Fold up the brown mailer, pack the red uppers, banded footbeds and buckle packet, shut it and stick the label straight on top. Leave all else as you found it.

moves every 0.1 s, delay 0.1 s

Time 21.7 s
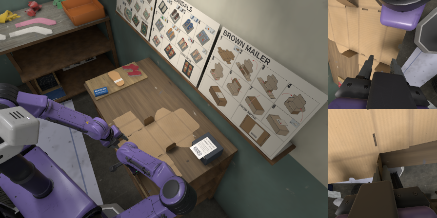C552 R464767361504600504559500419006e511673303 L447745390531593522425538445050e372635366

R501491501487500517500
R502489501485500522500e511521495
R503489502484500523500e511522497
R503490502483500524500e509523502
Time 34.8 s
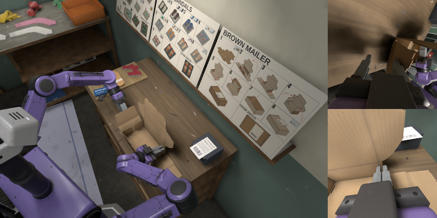C552 R498754385574540555559500420006e515693309 L445753441536579450546439436064e370671418

L502501499
L509499490498500499500
L517497478497500498500
L525494468496500498500
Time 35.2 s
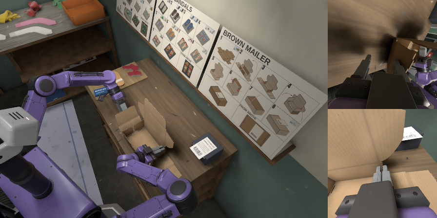C552 R498754385574540555559500420006e515693308 L445753440536578450546438436064e370671418

L528493462497500498500
L529494461497500498500
L529497461
L527502465500500500500
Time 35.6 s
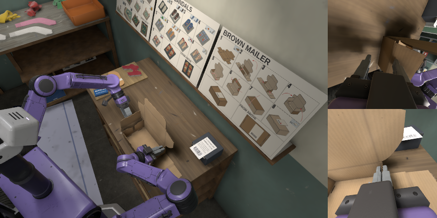C552 R498754385574540555560500420006e515693308 L454751427538575447544434439064e373668415

L524505468503500502500
L519509476508500505500
L513513484513499507500
L507515494517497507500
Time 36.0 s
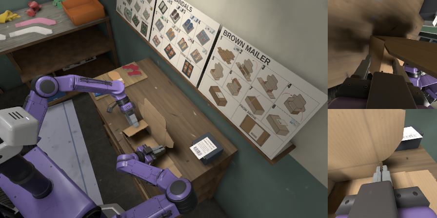C552 R498754385574540555559500419006e515693309 L461752418537577449545436437064e377666412

L504515500520495505492
L502514504522494503500
L501511506523494501490
L501510507523494499500
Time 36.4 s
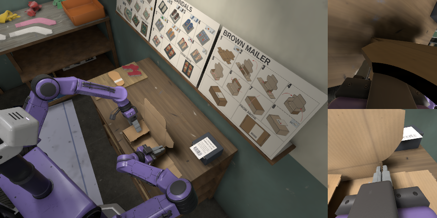C552 R498753385574539555559500420006e515693309 L463756417534588467552453428056e383659404

L502510507523494497490
L501509509524495496492
L501509508525495496490
L500508510526496496492
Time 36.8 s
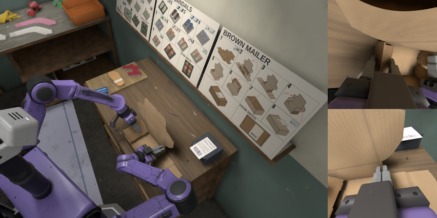C552 R498753385574539555559500419006e515693309 L463758419537592493556472422041e386652394

L500507509525497497500
L500505508518498498500e516495472
L500503505510499499500e507498488
Le499499503
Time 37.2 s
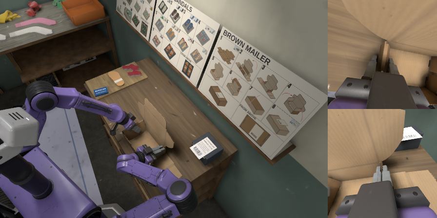C552 R498753385574539555559500419006e515693309 L462760421541589520558491419033e392649382

Le495501509
Le494501512
Le493502513
Le492502514
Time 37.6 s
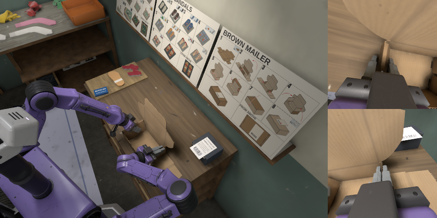C552 R498753385574539555559500420006e515693309 L462760421541588522558493419034e390649385

Le491503515
Le490504517
Le488505520
Le485507524
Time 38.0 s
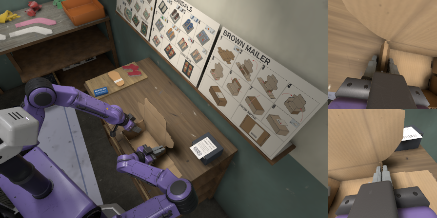C552 R498753385574539555559500420006e515693309 L463760421541588522558493419034e387650390

Le482510528
Le478515534
L500502503503500500494e481515531
L501505505511500499500e503504504
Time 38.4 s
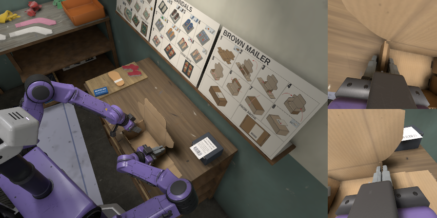C552 R498753385574539555560500420006e515693309 L463761421541588522558493419033e383652397

L501507507517500499500e522494477
L500505507515500499500e525491470
L499501506509500500492
hold
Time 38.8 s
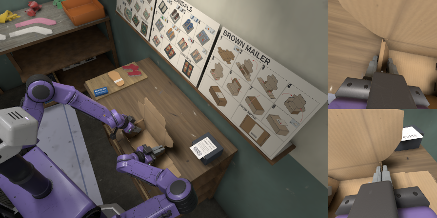C552 R497753385574539555560501420006e515693309 L463761422543583534558503418027e385652394

L499501505503499501490
L499502505503499502490
L500504504503499502490
L500509503
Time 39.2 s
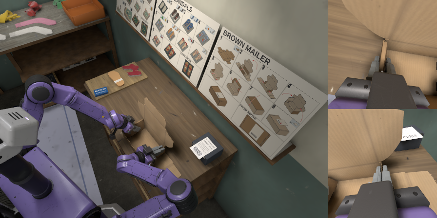C552 R497753386573539555560500420006e515693308 L462761423545583533557502418018e384651394

L501514502
L501519502
L501523502503498503493
L501523502
